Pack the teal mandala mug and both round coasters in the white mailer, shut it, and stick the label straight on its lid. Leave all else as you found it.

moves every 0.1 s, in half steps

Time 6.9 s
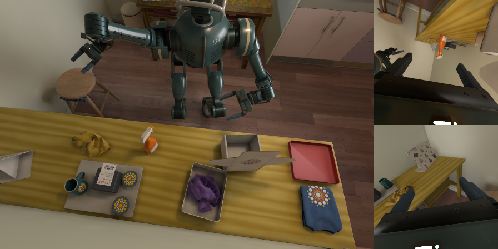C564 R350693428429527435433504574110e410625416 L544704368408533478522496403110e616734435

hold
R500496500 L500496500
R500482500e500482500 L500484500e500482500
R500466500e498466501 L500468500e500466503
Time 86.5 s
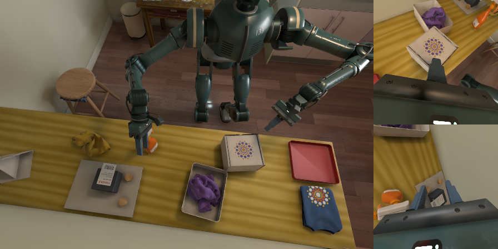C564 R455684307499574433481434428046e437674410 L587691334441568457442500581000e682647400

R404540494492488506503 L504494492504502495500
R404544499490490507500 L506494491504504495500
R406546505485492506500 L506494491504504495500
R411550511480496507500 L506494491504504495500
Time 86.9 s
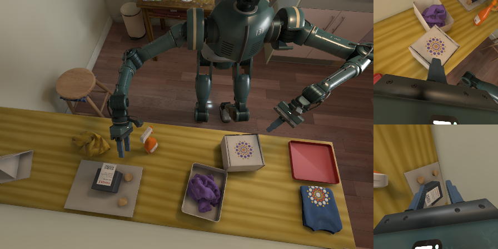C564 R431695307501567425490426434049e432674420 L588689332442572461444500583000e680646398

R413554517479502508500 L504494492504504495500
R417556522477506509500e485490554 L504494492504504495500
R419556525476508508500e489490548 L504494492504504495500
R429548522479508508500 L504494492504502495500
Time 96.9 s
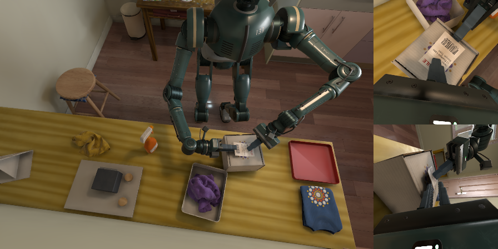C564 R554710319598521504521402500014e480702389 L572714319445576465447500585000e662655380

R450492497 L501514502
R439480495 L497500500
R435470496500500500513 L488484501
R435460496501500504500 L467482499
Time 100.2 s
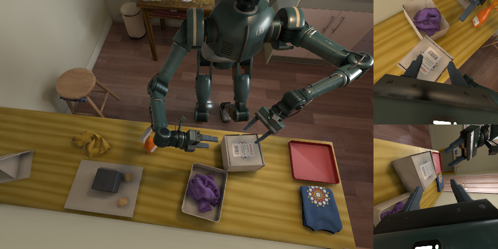C564 R527689318593538504537407501069e463688387 L568689326446577465446500584066e663642382

hold
hold
hold
hold
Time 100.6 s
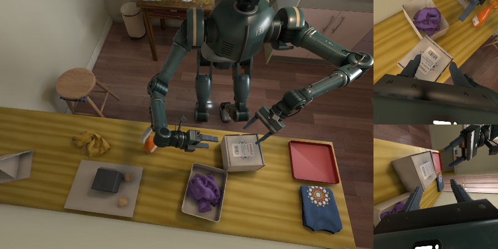C564 R527689318593538504538407501069e463688387 L568689326446577466446500584070e663642382

hold
hold
hold
hold
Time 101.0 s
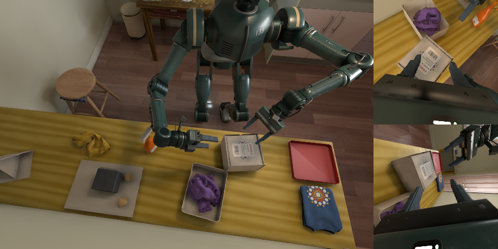C564 R527689318593538504538407501069e463688387 L568689326446577466446500584070e663642382

done
